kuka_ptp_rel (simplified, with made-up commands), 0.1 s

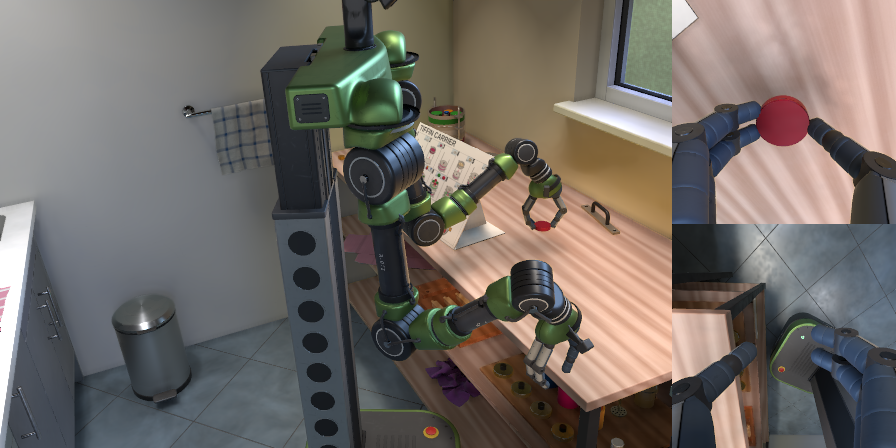R joints 31 -3 135 37 -108 135, 395 -337 901, -1 -1 -100, -83 -56 1, 48, tips 0 -33 146, 12 32 146, -12 32 147. L joints 24 5 118 18 -87 157, 496 366 861, 0 0 -100, 100 -8 0, 40, tips 0 29 145, 12 -28 146, -12 -28 147. Torso joints 559. Base. Camera 158 -1345 1762, -14 88 -45, 99 11 -9

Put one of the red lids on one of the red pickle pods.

R: GRIP(48.7)
L: PTP_REL {A1 -0.12, A2 3.15, A3 0.45, A4 0.16, A5 -3.48, A6 0.89}
L: GRIP(25.4)
